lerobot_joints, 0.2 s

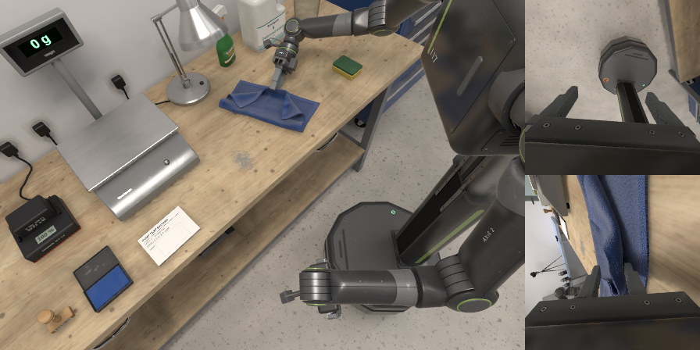R joints 6 38 67 98 -73 -4, 481 -367 941, 35 76 -54, -23 -49 -84, 38. L joints -1 15 91 26 -106 10, 331 296 852, -27 -17 -95, 17 -98 13, 110. Torso joints 906. Camera 444 473 1743, 8 -51 -85, -100 -2 -8
{"right_j1.pos": 5.9, "right_j2.pos": 38.0, "right_j3.pos": 66.7, "right_j4.pos": 98.0, "right_j5.pos": -73.1, "right_j6.pos": -4.5, "right_grip.pos": 34, "left_j1.pos": -0.7, "left_j2.pos": 15.4, "left_j3.pos": 90.8, "left_j4.pos": 25.8, "left_j5.pos": -105.9, "left_j6.pos": 10.0, "left_grip.pos": 100, "t1.pos": 906.0}

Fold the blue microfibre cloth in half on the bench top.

{"right_j1.pos": 5.2, "right_j2.pos": 39.7, "right_j3.pos": 68.1, "right_j4.pos": 99.6, "right_j5.pos": -73.4, "right_j6.pos": -3.7, "right_grip.pos": 40, "left_j1.pos": -0.7, "left_j2.pos": 15.4, "left_j3.pos": 90.9, "left_j4.pos": 25.8, "left_j5.pos": -105.9, "left_j6.pos": 10.0, "left_grip.pos": 100, "t1.pos": 906.1}
